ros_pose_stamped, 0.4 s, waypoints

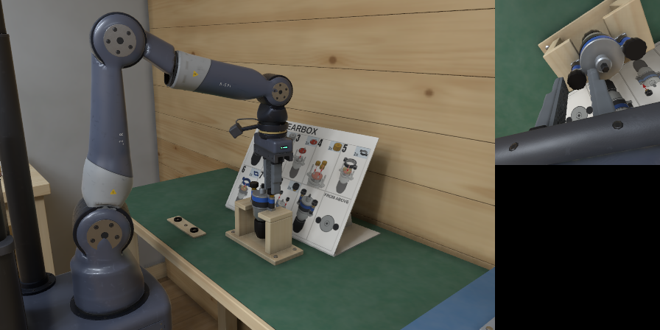R 427 -103 163, 0 0 -100, 24 97 0, 26. Base. Camera -193 -830 492, 58 77 -28, 80 -60 -1
pose: {position: {x: 0.4273, y: -0.1032, z: 0.1634}, orientation: {x: 0.123, y: 0.992, z: 0.001, w: 0.001}}
gripper: {position: 0.0263}
base: {forward: 0.0000, left: 0.0000, turn_left: 0.000}

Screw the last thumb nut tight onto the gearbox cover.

pose: {position: {x: 0.4266, y: -0.1032, z: 0.1626}, orientation: {x: -0.321, y: 0.947, z: 0.001, w: 0.000}}
